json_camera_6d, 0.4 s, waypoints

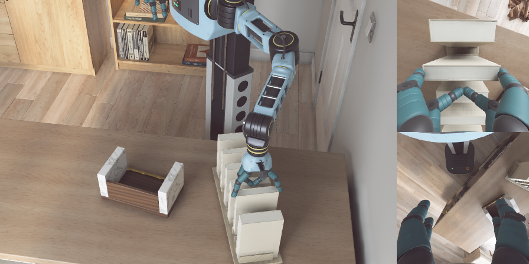R -167 -435 1726, 0 76 65, 55 55 -63, 112, tips 19 -66 131, 19 66 131, -19 66 131, -19 -66 131. L 169 166 1471, 1 83 56, -99 9 -11, 112, tips 19 67 130, 19 -71 128, -19 -5 124, -19 7 124. Base. Camera 1299, 0 -76 -65
{"right": {"position": [-0.167, -0.435, 1.726], "rotation": [0.838, -0.355, 0.414, 0.546, 0.549, -0.633], "gripper": 0.112, "thumb": [0.019, -0.066, 0.131], "index": [0.019, 0.066, 0.131], "middle": [-0.019, 0.066, 0.131], "ring": [-0.019, -0.066, 0.131]}, "left": {"position": [0.169, 0.166, 1.471], "rotation": [0.138, 0.550, -0.824, -0.990, 0.085, -0.109], "gripper": 0.112, "thumb": [0.019, 0.067, 0.130], "index": [0.019, -0.071, 0.128], "middle": [-0.019, -0.005, 0.124], "ring": [-0.019, 0.007, 0.124]}, "base": [0.000, 0.000, 0.000]}

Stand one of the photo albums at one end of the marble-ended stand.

{"right": {"position": [-0.167, -0.437, 1.727], "rotation": [0.838, -0.354, 0.415, 0.546, 0.548, -0.634], "gripper": 0.112, "thumb": [0.019, -0.066, 0.131], "index": [0.019, 0.066, 0.131], "middle": [-0.019, 0.066, 0.131], "ring": [-0.019, -0.066, 0.131]}, "left": {"position": [0.155, 0.033, 1.367], "rotation": [0.217, 0.537, -0.815, -0.976, 0.142, -0.166], "gripper": 0.107, "thumb": [0.019, 0.035, 0.136], "index": [0.019, -0.020, 0.135], "middle": [-0.019, 0.000, 0.122], "ring": [-0.019, 0.001, 0.121]}, "base": [0.000, 0.000, 0.000]}
